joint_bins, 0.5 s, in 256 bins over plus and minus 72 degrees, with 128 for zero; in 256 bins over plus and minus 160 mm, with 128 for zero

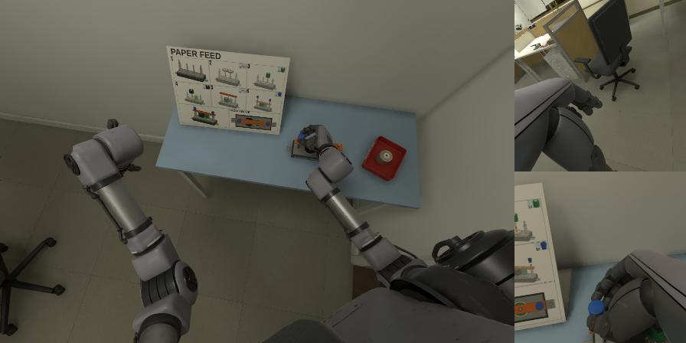R joints -17 10 102 -20 -39 94, 451 -360 125, 57 30 -77, 47 -88 0, 13, tips 15 33 124, 22 63 125, 5 60 125, -12 42 56, -28 39 51. L joints 29 -9 90 133 106 -104, 578 219 239, 14 0 -99, -3 -100 0, 96, tips 15 12 123, 26 -105 124, 5 -106 125, -16 -106 122, -40 -102 103. Torso joints 582. Base. Camera 205 -27 887, 27 -16 -95, -51 -86 0

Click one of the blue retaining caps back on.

128 128 126 127 130 129 1 128 128 128 128 128 128 128 128 128 128 128 128 128 128 128 128 128 128 128 128 128 255 128 128 128 128 128 128 128 128 128 128 128 128 128 128 128 128 128 128 128
